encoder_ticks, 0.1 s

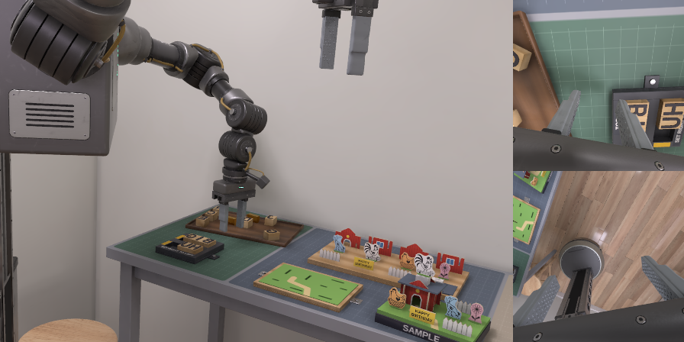R joints -30 143 53 109 -80 43 151, 449 -316 519, 0 0 -100, 0 -100 0, 110. L joints 77 47 -110 109 -64 -18 93, 425 325 63, 0 0 -100, -83 -56 0, 48. Torso joints 881. Base. Camera 174 -1099 548, 20 95 -23, 98 -19 7
1702,3678,2653,3293,1139,2542,3768,110,2922,2582,793,3284,1320,1847,3106,48,881,0,0,2048

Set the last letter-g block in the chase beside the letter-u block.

1702,3679,2653,3292,1138,2543,3767,110,2948,2559,785,3128,1347,1932,2893,48,881,0,0,2048
